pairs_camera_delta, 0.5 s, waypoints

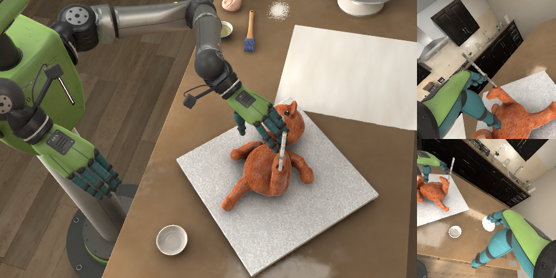R -234 64 883, 8 53 84, 88 37 -31, 96, tips 15 -12 123, 21 106 124, 4 106 125, -13 107 122, -28 104 102. L 126 1 1096, 33 68 66, -66 -33 67, 96, tips 15 12 123, 21 -105 125, 4 -106 125, -13 -107 122, -28 -104 102. Camera 1183, -8 -53 -84

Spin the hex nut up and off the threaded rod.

R: position x=+0 y=+1 z=+0 rotation rx=+0.0 ry=+0.0 rz=+0.1 | L: position x=-27 y=+31 z=-17 rotation rx=+0.0 ry=+0.0 rz=+0.2 thumb thumb_x=+0 thumb_y=+0 thumb_z=+0 index index_x=+0 index_y=-1 index_z=-1 middle middle_x=+0 middle_y=+0 middle_z=+0 ring ring_x=+0 ring_y=+0 ring_z=+0 little little_x=+0 little_y=+0 little_z=+0
